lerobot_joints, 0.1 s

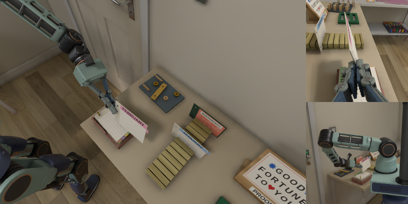R joints -21 75 -47 112 -20 34 -67, 291 -352 135, -47 -76 -45, -88 36 30, 1. Torso joints 423. Base. Camera 56 -579 676, 49 17 -86, 35 -94 2
{"j1.pos": -21.3, "j2.pos": 75.1, "j3.pos": -47.0, "j4.pos": 112.3, "j5.pos": -19.6, "j6.pos": 34.1, "j7.pos": -67.4, "grip.pos": 1, "t1.pos": 423.0, "forward.pos": 0.0, "left.pos": 0.0, "turn_left.pos": 0.0}

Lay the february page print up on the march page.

{"j1.pos": -18.8, "j2.pos": 75.2, "j3.pos": -43.5, "j4.pos": 107.5, "j5.pos": -21.5, "j6.pos": 42.3, "j7.pos": -73.7, "grip.pos": 0, "t1.pos": 423.0, "forward.pos": -0.1, "left.pos": 0.0, "turn_left.pos": 0.0}
